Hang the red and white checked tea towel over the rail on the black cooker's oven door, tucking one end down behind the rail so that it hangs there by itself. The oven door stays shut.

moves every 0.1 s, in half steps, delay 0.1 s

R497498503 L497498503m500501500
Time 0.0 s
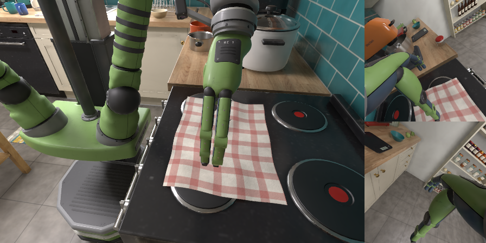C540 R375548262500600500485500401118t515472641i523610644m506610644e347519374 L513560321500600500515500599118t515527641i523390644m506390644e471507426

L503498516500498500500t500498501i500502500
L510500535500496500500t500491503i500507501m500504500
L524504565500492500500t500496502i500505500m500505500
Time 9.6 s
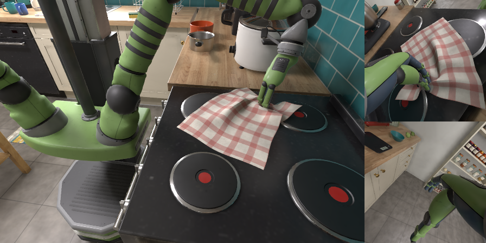C540 R375548262500600500485500401118t515472641i523610644m506610644e347519374 L569591389514597521556475579001t512466646i523452643m507448644e491515427

L540496445500542497500e572544491
L536498433500544500500e577552497
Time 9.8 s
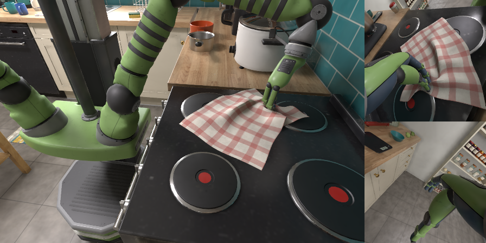C540 R375548262500600500485500401118t515472641i523610644m506610644e347519374 L573591386517597519564475572001t512466646i523452643m507448644e495517425

L531500424500546500500
L522500416500550500500
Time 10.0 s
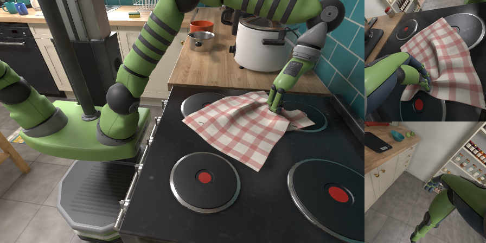C540 R375548262500600500485500401118t515472641i523610644m506610644e347519374 L576591380519597517572474565001t512466646i523452643m507448644e500521424

L517500409500552497500
L506498405500552497500
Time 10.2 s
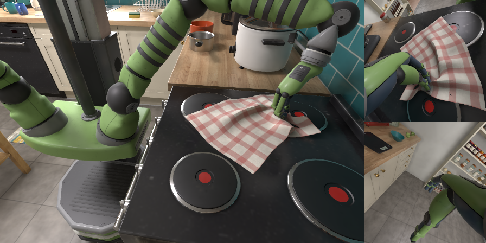C540 R375548262500600500485500401118t515472641i523610644m506610644e347519374 L578591374521597515580475555001t512466646i523452643m507448644e507525424

L495498401499552498500
L482498401500552500500
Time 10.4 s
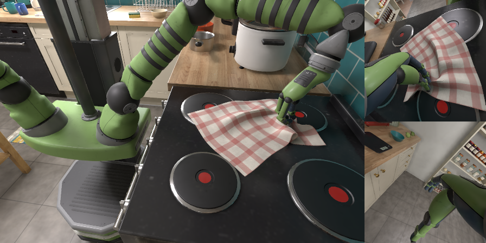C540 R375548262500600500485500401118t515472641i523610644m506610644e347519374 L579591366523597512586474543001t512466646i523452643m507448644e512529421

L471498400500552500500e536532446
L457498401500552500500e524522444
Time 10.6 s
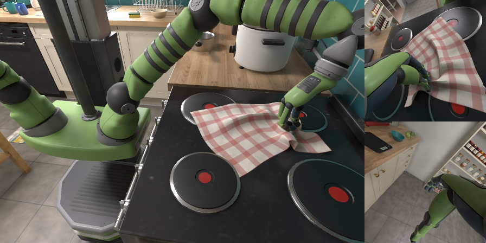C540 R375548262500600500485500401118t515472641i523610644m506610644e347519374 L578591359524597508591474531001t512466646i523452643m507448644e516532418

L445498403500552500500e513514446
L429498411500550500500
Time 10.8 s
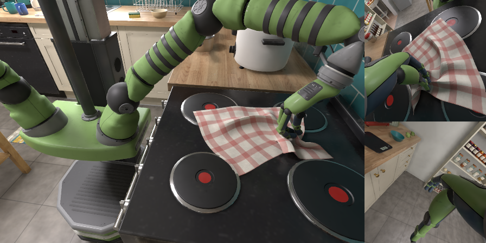C540 R375548262500600500485500401118t515472641i523610644m506610644e347519374 L575591351525597505595474518001t512466646i523452643m507448644e518534414

L413498421500546500500
L397496436499540498500
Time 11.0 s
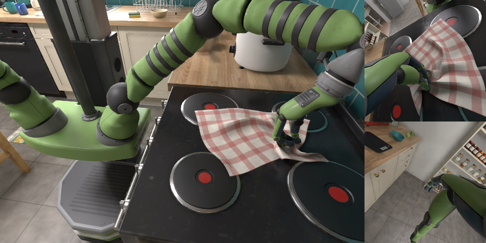C540 R375548262500600500485500401118t515472641i523610644m506610644e347519374 L570592344525597502597474506001t512466646i523452643m507448644e518535410

L387496452499534498500
L391496473500524500500
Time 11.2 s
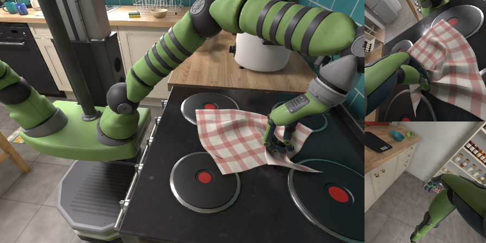C540 R375548262500600500485500401118t515472641i523610644m506610644e347519374 L562591338526597499596474495001t512466646i523452643m507448644e517534408

L402498487500516500500e452454508
L431498497e461464506
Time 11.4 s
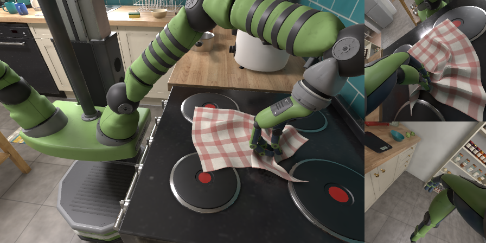C540 R375548262500600500485500401118t515472641i523610644m506610644e347519374 L554591336526596497596474489001t512466646i523452643m507448644e514530409

L457500501
hold
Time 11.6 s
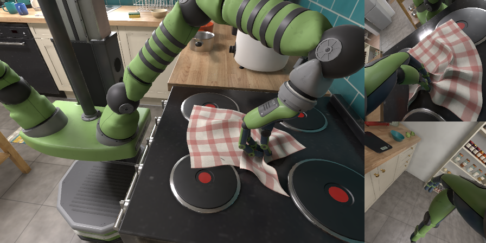C540 R375548262500600500485500401118t515472641i523610644m506610644e347519374 L549591335526596497595473487001t512466646i523452643m507448644e510527409

hold
hold
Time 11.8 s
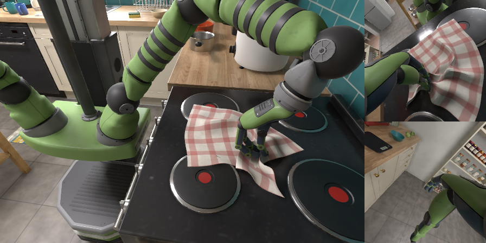C540 R375548262500600500485500401118t515472641i523610644m506610644e347519374 L547592335526596497596474487001t512466646i523452643m507448644e508525410

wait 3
L500496503
L498494504
hold
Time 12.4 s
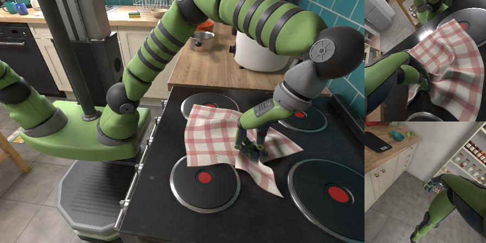C540 R375548262500600500485500401118t515472641i523610644m506610644e347519374 L547591335526597497596474487001t512466646i523452643m507448644e508525410

L498496504
hold
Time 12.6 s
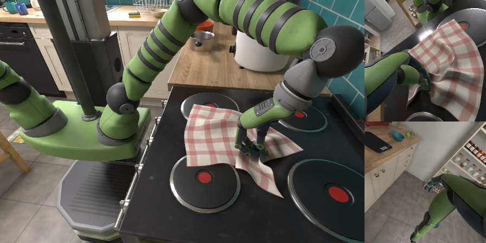C540 R375548262500600500485500401118t515472641i523610644m506610644e347519374 L547591335526597497596474487001t512466646i523452643m507448644e508525410

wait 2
L484498505500500503500
L466498509
L444498514499500506500
